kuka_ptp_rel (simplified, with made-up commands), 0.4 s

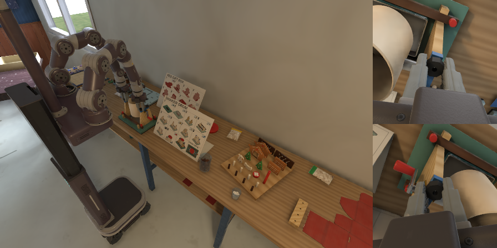R joints -24 35 37 88 0 20 165, 408 -37 179, 0 0 -100, -62 79 0, 22. L joints -6 30 42 92 1 16 -166, 410 154 178, 0 -1 -100, -16 99 -1, 22. Torso joints 926. Base. Camera -217 -1008 993, 57 49 -65, 65 -76 0

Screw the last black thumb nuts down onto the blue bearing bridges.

R: PTP_REL {A1 -0.08, A2 -0.13, A3 0.08, A4 0.08, A5 -0.60, A6 0.05, A7 -49.36}
R: GRIP(33.5)
L: PTP_REL {A1 0.07, A2 0.35, A3 -0.64, A4 0.46, A5 0.84, A6 -0.04, A7 48.89}
L: GRIP(33.4)
